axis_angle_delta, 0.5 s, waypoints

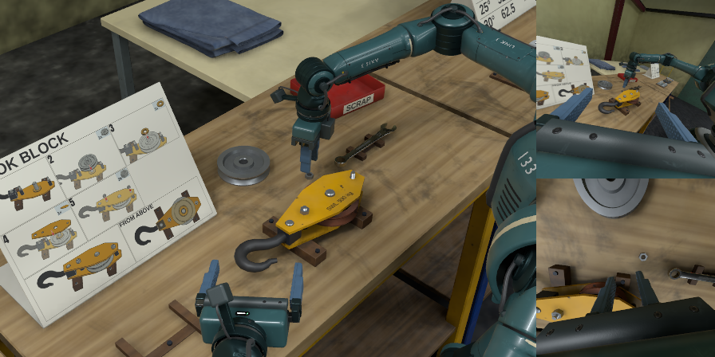R 540 -172 82, 2 0 -100, 3 -100 0, 36. L 438 319 261, 28 -96 -7, -95 -29 7, 110. Base. Camera 141 946 996, 31 -71 -63, -91 -40 0

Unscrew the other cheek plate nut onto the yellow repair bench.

right position: -3.3 10.1 3.9; rotation: 0.02 0.00 -1.00 56.6
left position: 0.0 0.0 0.0
base: 0.0 0.0 0.0
